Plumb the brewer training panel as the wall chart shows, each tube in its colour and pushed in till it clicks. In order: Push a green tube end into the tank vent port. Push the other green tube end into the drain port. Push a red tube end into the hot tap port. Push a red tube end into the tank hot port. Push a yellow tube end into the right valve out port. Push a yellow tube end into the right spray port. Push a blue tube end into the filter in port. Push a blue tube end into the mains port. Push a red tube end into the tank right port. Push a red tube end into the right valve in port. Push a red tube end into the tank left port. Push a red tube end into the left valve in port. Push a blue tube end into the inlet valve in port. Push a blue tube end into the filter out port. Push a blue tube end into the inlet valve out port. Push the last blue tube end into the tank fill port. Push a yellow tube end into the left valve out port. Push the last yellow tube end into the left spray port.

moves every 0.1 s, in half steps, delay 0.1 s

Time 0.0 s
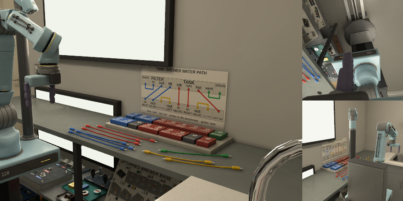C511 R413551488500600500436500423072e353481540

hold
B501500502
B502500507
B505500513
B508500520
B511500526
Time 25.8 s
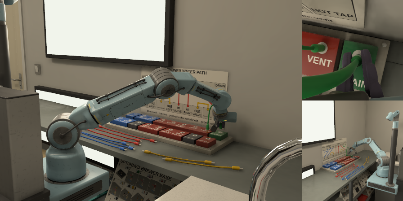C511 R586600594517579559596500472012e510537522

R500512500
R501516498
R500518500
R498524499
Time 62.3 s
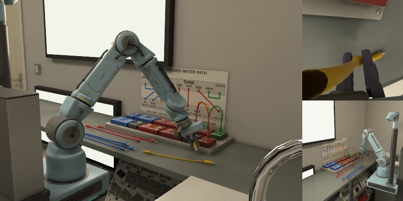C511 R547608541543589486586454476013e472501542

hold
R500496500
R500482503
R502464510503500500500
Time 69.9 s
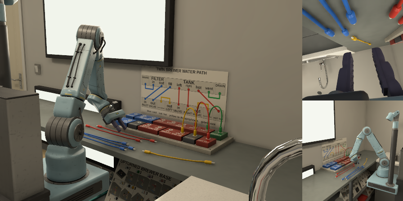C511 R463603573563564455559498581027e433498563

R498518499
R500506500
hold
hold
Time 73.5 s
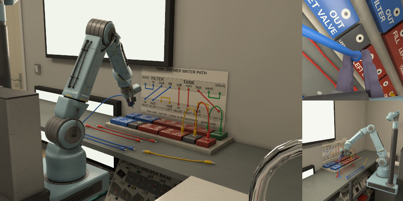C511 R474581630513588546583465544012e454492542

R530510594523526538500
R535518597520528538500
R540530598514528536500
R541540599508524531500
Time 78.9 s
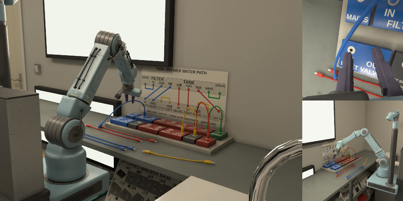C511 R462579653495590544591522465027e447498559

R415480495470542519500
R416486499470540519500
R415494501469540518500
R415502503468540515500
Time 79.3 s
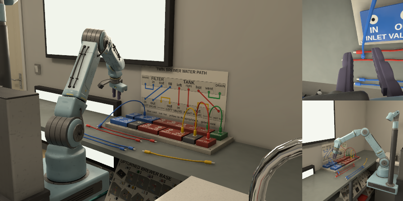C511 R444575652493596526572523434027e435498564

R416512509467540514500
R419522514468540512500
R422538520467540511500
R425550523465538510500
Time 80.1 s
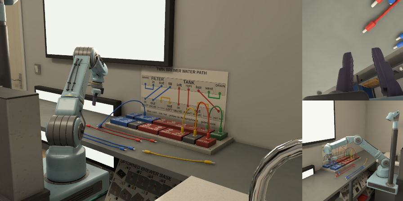C511 R415592659482597486523490403027e422522588

R511520502496506502500
R504506501
hold
hold
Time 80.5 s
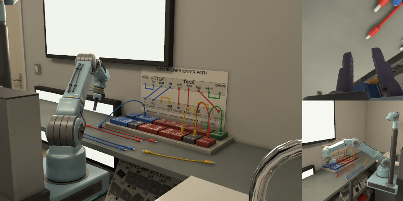C511 R417596659481597483519487403027e423524590

R500508484503492503500
R502518470506486505500
R511522459512480508500
R519526456515472510500
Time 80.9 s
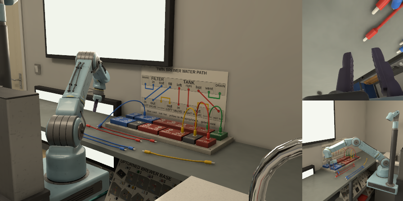C511 R417599655479597485527491404027e425519586

R525524456516470512500
R528524455518468513500
R529522457518468513500
R527522460519466511500
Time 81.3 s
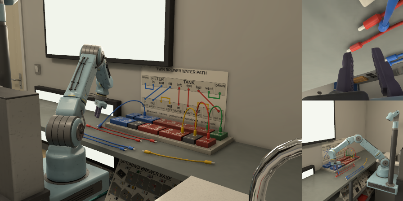C511 R423605645473596492548507413027e435512579

R520522467521466510500
R516522472521466510500
R506524484516474509500
R495524493512484505500
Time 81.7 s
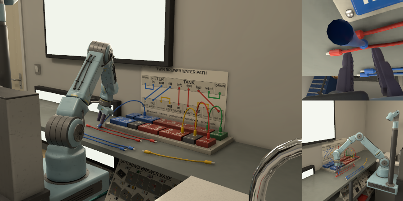C511 R427609639467594499567523429027e444511575

R493522502506492502500
R498514506502498501473
R502508504
hold
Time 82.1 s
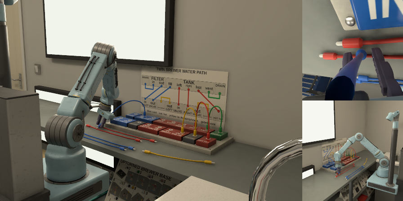C511 R426614639465594501570527434022e445512577

hold
hold
hold
R502496501
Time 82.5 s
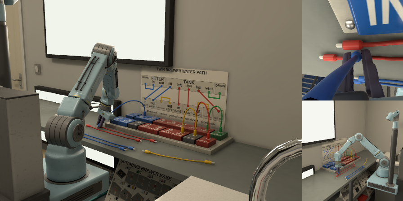C511 R426614639465594501570527434012e445512577

R505480504500500497500
R511458509501502496500
R527436524508506488500
R547422538513512479500
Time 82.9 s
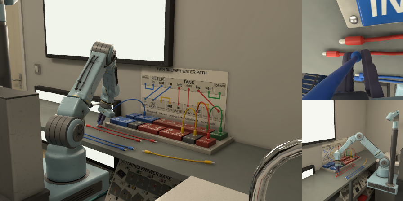C511 R428607641467595502570526433012e443509574

R561420552518516470500
R571430561520520464500
R579446568523522461500
R583458569522524459500e470506514
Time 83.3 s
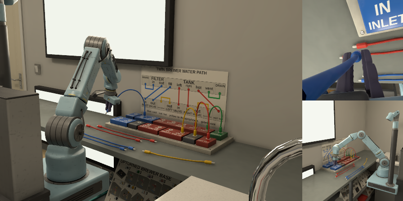C511 R442591652491598518566519428012e435504571

R582472571522524459500
R585486573521524457500
R586504575518524458500
R588520573514522459500
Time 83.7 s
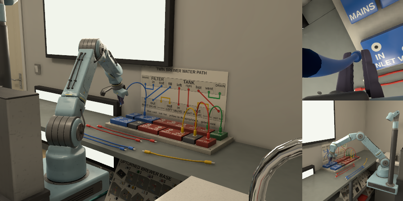C511 R461586668526591531557512419012e428511579

R577536564506516466500
R559550551499512473500
R536550531497508482500
R517540514498504490500
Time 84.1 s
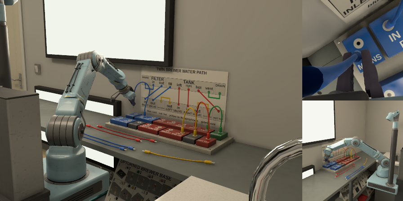C511 R475593680549582530550502413012e425527592

R507522504
hold
hold
R498502499
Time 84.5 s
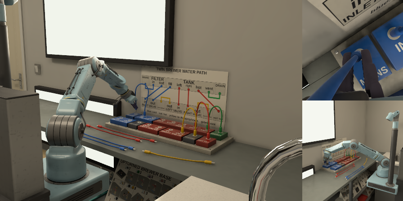C511 R477597681552580529549500413012e425530593

R498504499499500502500
R500510497496500507500
R500516494494500510500
R501516496
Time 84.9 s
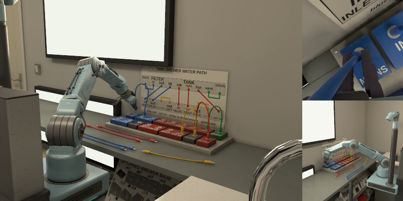C511 R477599681549583527548500413012e427530594

R498512499
R500514500
R500516500
R498522499
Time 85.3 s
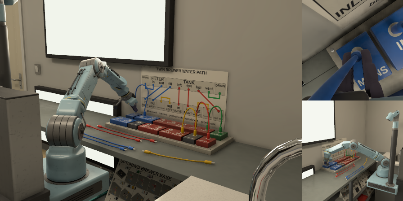C511 R477601680548583527549500413012e427531594

R498526499
R498538499
R498546499
R498558499
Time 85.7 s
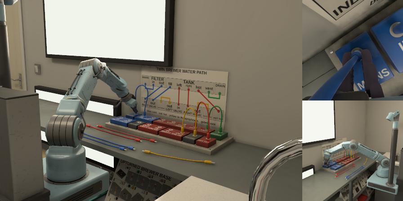C511 R477603680549582528549500413012e426532595

R498566499495502506500
R498558499
R498556499
R498538499
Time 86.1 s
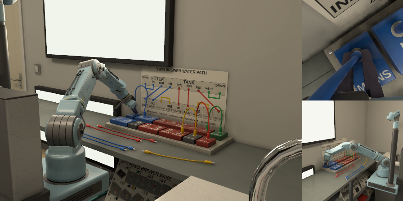C511 R477604680550582528549500413012e426533595

R498518499
R498508499
R498500499
R498498499
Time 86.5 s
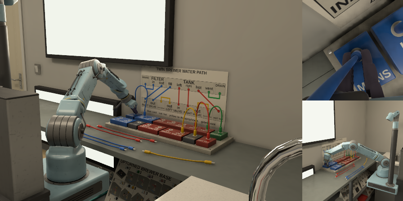C511 R477604680549583527548499412012e427533595

hold
hold
R498498499500500503518
hold
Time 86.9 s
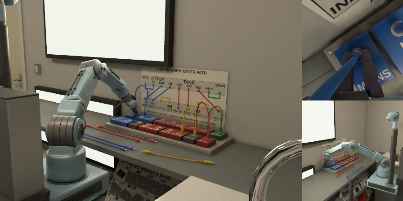C511 R477604680548584526548500412013e427532595

hold
hold
R491490495500500500497
R476472488499500502500
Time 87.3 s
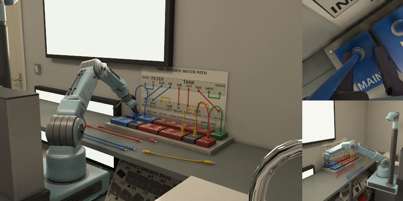C511 R476604680547584526548500412030e427531594

R460452476502508513500
R446442461506518529500
R444444452509526539500
R447454451509528542500
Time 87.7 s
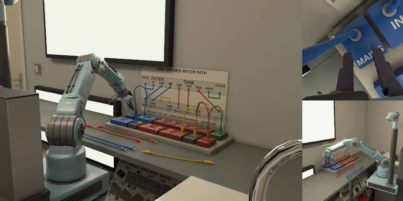C511 R467593674537589526540510409027e426518586

R451466455507530543500
R455472454508532546500
R457478452509534545500
R458484453509534545500
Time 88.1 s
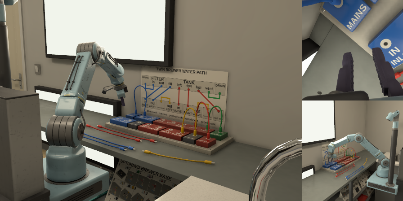C511 R456586664513596526512525404027e429507575

R460492455507532543500
R463498455506532545500
R463504455506532545500
R461512456508532546500
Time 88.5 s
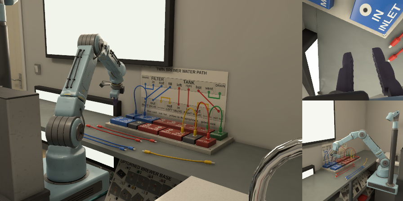C511 R448584654489594532479529407027e434500566

R463520457508530546500
R467528461506528548500
R470540464506526548500
R475550468506524548500
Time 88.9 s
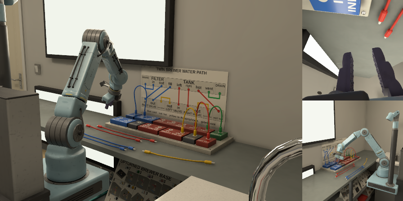C511 R440589645466584542450521416027e444498560

R478558473506522548500
R484562481505518544500
R489556488504514535500
R494548495505510525500e574552509
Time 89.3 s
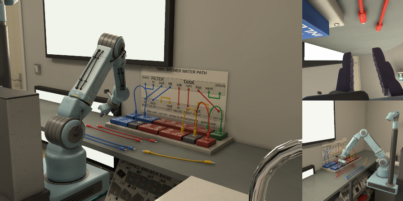C511 R435602640448568552433505426027e462507561

R498530499504504514500
R500512500
R498502499500500503500
hold
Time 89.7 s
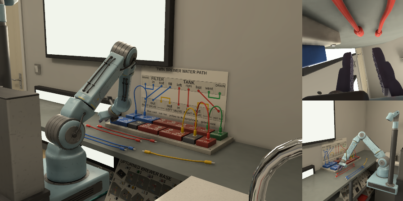C511 R434607640444561555430500428027e469511562

hold
hold
R485514511
R475528520500500497500
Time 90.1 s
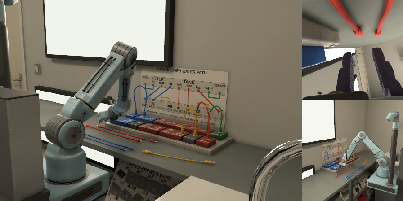C511 R434607640443561555430499429027e469512563

R475538520
R483536514
R492528509
R496520505500500500473
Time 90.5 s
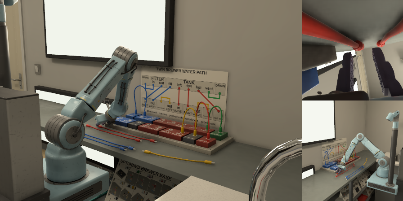C511 R430615644444562555430500429027e470519568

hold
hold
hold
hold
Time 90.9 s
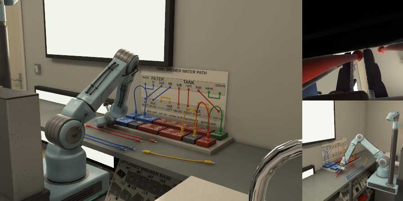C511 R429616644444562555430500428013e470519569

hold
R502500501
R504482501
R511460499500502497500
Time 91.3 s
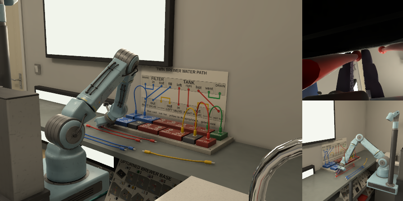C511 R429616644444562555430500428012e470518568

R531436495498504490500
R552420495493508483500
R575418493490510475500
R589426492488512468500
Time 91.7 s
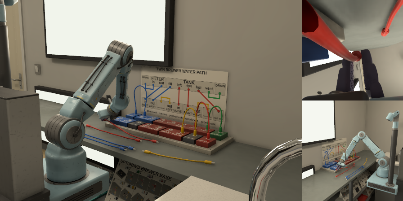C511 R438602643452568555427504431012e458504560

R599436490486512464500
R603446488485512463500
R603454488481510460500
R605462488478508455500
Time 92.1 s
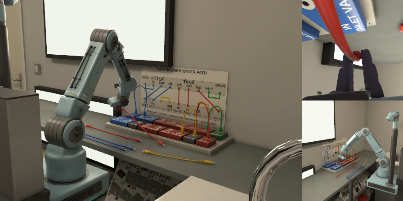C511 R459588640477584550425517436012e445496555

R604468487475506455500
R603474488473504455500
R601482487471502457500
R601488487470498455500
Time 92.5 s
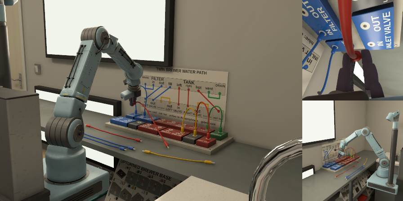C511 R481581637507594534430529435012e438497560

R602492485466496457500
R601498487465496461500
R601504487462494464500
R604508484461492469500
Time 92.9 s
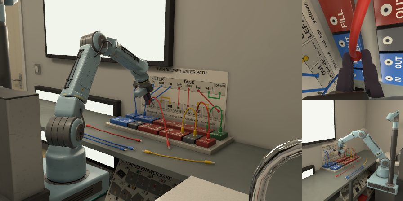C511 R504579634535593510441531425012e437505571

R608516485460490473500
R614526482460490476500
R612536480462490483500
R605544480465492488500
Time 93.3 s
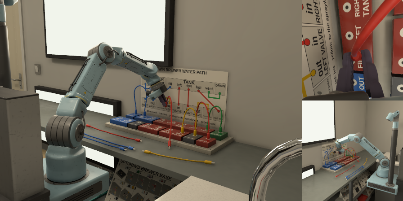C511 R527583630552584487451517414012e446520583

R589552482473494495500
R570558486480494499500
R542550491487496500500
R517538496
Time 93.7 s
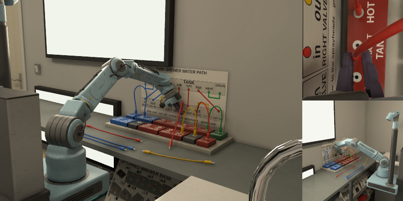C511 R545594626555579474456502410012e458534588

R504520498
hold
hold
hold
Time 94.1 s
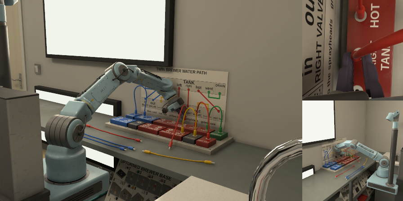C511 R546598626556579473456501410012e458536588

R500506500497500497500
R498512499494500495500
R497514500
R498512499
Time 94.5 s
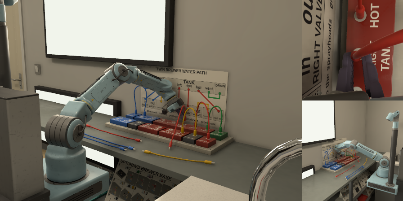C511 R546599626557577471456499410012e457538590

R501514498
R500516500
R500518500
R500522500
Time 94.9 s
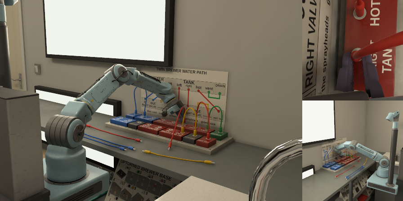C511 R546602626558576471456500410012e457539590

R500532500
R500538500
R498548499
R498550499
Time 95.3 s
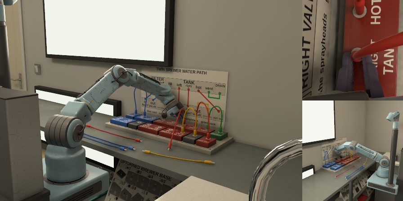C511 R546604626559575471456500410012e457540591

R497552500
R497548500
R498532499
R498514499
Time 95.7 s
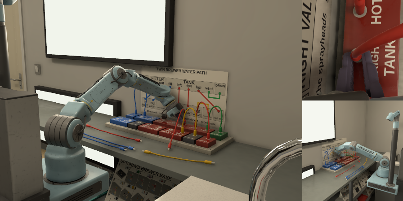C511 R546604626560574471456500410012e457541591

R497504500
R497496500
R497494500
hold
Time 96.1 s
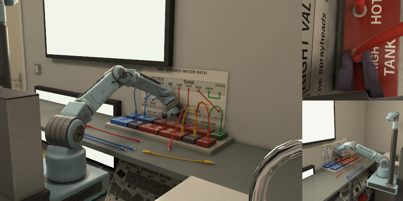C511 R546604626558576471456500410012e457540591

hold
R498500499500500500500
hold
hold
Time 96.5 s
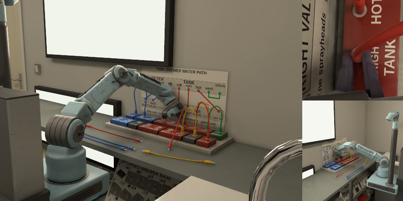C511 R546604626558576471456500410012e457540591

hold
R500500500500500500500
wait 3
R500500500500500500518
hold
hold
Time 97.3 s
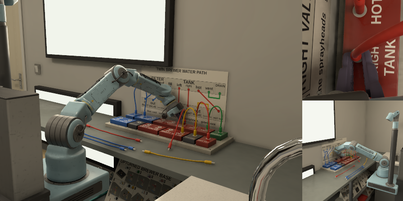C511 R547604626558576471456500410015e457540591

hold
R498500499500500500496
R487488502499500502500
R468470507497498503500
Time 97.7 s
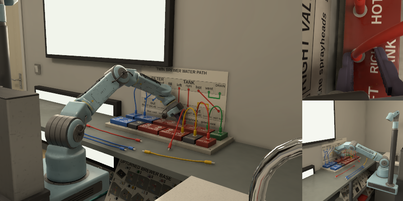C511 R546604626558576472456500410027e457539591

R440458493492490509500
R418456466483480520500
R417468447475472526500
R426482436474466530500
